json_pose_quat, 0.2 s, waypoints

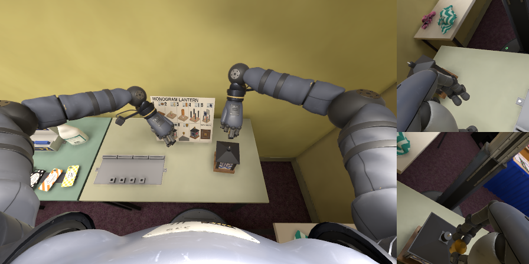R 461 -123 245, 0 0 -100, -99 10 0, 15, tips 15 28 125, 24 58 126, 6 60 125, -10 43 56, -22 42 51. L 453 165 176, 1 0 -100, 56 83 0, 39, tips 15 -20 124, 24 -74 126, 6 -74 125, -10 -40 66, -21 -39 59. Base. Camera 121 2 757, 55 2 -84, 4 -100 0
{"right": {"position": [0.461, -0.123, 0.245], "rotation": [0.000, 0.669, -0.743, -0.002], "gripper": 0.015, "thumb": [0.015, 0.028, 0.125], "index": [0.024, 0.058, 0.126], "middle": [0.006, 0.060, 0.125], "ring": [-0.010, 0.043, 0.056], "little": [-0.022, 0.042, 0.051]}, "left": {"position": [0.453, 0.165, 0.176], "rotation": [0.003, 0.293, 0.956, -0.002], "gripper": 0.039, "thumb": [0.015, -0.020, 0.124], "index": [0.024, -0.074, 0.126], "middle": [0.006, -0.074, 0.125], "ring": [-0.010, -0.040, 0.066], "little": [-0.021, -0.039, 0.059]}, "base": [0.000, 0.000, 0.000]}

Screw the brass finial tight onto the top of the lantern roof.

{"right": {"position": [0.453, -0.122, 0.243], "rotation": [0.000, 0.725, -0.688, -0.002], "gripper": 0.000, "thumb": [0.016, 0.041, 0.122], "index": [0.023, 0.051, 0.123], "middle": [0.006, 0.055, 0.123], "little": [-0.021, 0.042, 0.051]}, "left": {"position": [0.452, 0.165, 0.176]}}
